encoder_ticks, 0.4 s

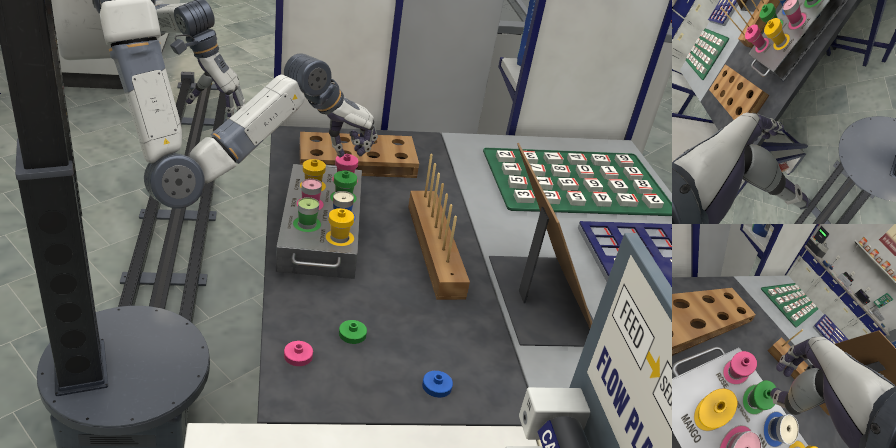R joints 6 25 -7 120 20 -81 16, 504 -243 181, 4 3 -100, 100 7 5, 26, tips 15 27 124, 23 68 125, 6 67 125, -10 41 65, -21 39 59. L joints 14 36 -61 139 18 -94 37, 267 83 130, -23 18 -96, -78 55 29, 96, tips 15 12 123, 21 -106 124, 4 -106 125, -13 -107 122, -28 -104 102. Torso joints 850. Base. Camera 1 -1544 953, 29 77 -57, 95 -30 7
2117,2336,1963,3418,2279,1123,2233,26,15,27,124,23,68,125,6,67,125,-10,41,65,-21,39,59,2207,2459,1354,3625,2254,976,2467,96,15,12,123,21,-106,124,4,-106,125,-13,-107,122,-28,-104,102,850,0,0,2048

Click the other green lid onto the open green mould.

2004,2439,2139,3414,2427,1181,2168,26,15,26,124,23,69,126,6,68,125,-10,40,66,-21,39,59,2207,2458,1354,3625,2254,975,2467,96,15,12,123,21,-106,124,4,-106,125,-13,-107,122,-28,-104,102,850,0,0,2048
